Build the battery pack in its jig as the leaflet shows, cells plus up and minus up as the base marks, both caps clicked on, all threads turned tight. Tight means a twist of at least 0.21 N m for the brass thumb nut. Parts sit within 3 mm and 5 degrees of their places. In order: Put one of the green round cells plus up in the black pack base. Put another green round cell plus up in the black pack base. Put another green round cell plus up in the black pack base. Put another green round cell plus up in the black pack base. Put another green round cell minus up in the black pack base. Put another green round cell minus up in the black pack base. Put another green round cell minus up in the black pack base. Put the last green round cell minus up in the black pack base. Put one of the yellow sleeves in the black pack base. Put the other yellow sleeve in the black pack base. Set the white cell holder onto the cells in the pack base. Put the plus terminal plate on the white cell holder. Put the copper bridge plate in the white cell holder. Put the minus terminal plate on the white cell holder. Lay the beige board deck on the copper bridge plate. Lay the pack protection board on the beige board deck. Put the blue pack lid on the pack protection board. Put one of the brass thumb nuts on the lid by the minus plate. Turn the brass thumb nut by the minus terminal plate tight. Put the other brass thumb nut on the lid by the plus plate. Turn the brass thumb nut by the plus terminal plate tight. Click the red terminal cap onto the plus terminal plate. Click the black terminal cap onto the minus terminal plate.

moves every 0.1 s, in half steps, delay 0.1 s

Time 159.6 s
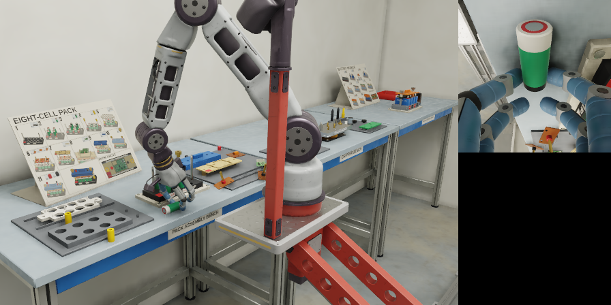C516 R464633571529590532426500568022t519482647i518520647m482513645r482486645e480488548

R486454486
R483452480
R480458477
R482468479
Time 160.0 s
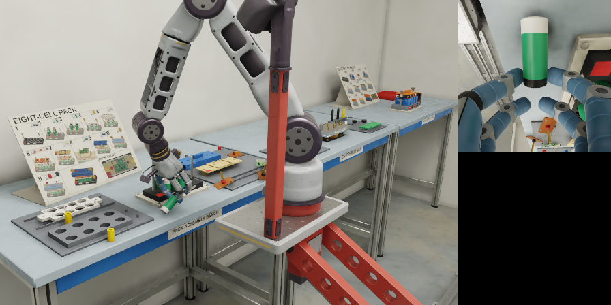C516 R461624569529590532426500568022t519482648i518520647m482512645r482487645e486483545

R487482487
hold
hold
hold
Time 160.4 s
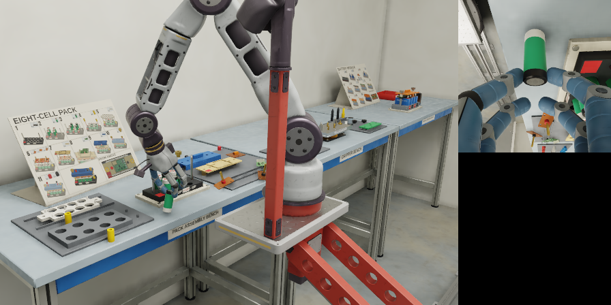C516 R458620566529590532426500568022t519482648i518520647m482512645r482487645e488482543

R503480508500498500500t500508496i500487495m500496498r500505498
R503460520501494499500t500512495i500482493m500490496r500510496
R508446545504484499500t500514494i500480492m500489495r500512495
R511442571508474497500t500516494i500477491m500489495r500511495
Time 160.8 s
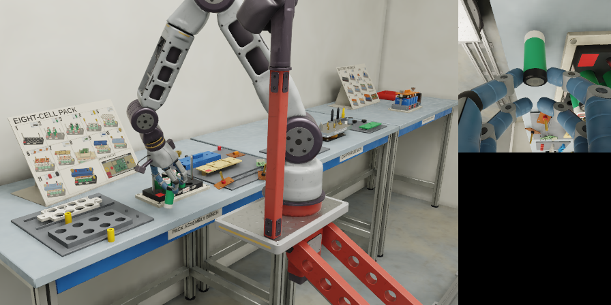C516 R459616568528590532425500566021t519483647i518519647m482508644r482491644e492480544

R517436588511468497500
R515436592513466496500
R517434593516466493500t500515494i500478491m500492496
R517434593516468493500t500514494i500479492m500493497r500507497
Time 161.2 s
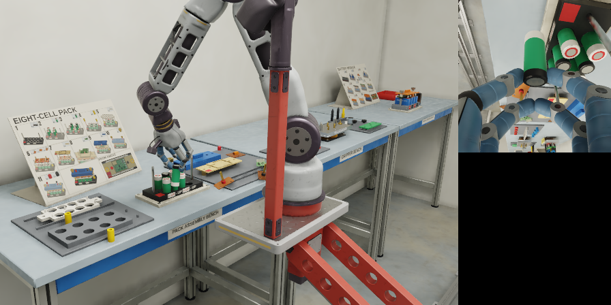C516 R462603585522587544413498549020t519483647i518519647m482506643r482494643e505474547

R515440589516470493500
R514456582514472492500i500480492m500494497r500506497
R511492565511476492500
R508530548510484493500
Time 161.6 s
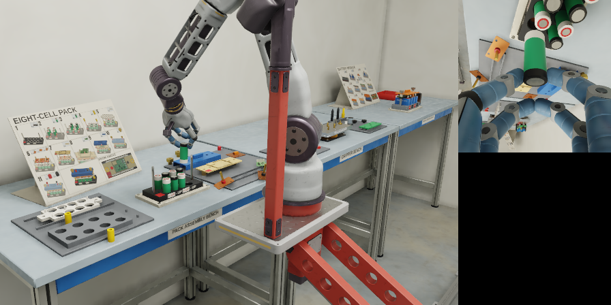C516 R465591603516581556404499529020t519483647i518519647m482506643r482494643e515470550

R504570527507490496500
R503592514504494499500
R501584504
R501562499
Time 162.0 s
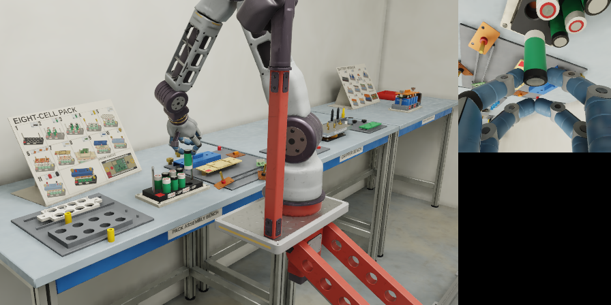C516 R466603611514578561402501521020t519483647i518519647m482506643r482494643e505474555

R500530497
hold
hold
R500500500
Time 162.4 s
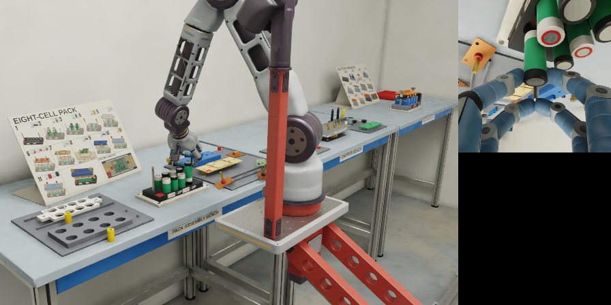C516 R466611611513578562402501520020t519483647i518519647m482506643r482494643e498478557

hold
R501504499
R500508497499500501500
R500512497
R501512499497500503500
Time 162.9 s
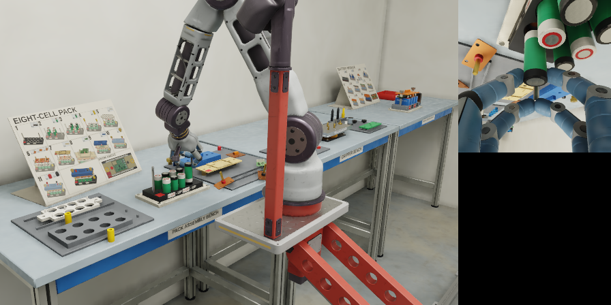C516 R466612610513578561402500520020t519483647i518519647m482506643r482494643e497478558

R501512499
R500510500
R499512499
R500512500
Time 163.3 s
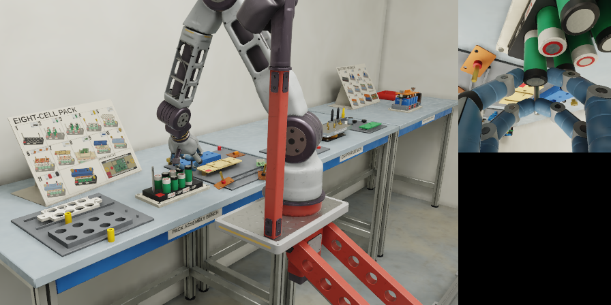C516 R467614610512579560402499521020t519483647i518519647m482506643r482494643e496479559

R500512500
R500512500
R500512500
R500510500
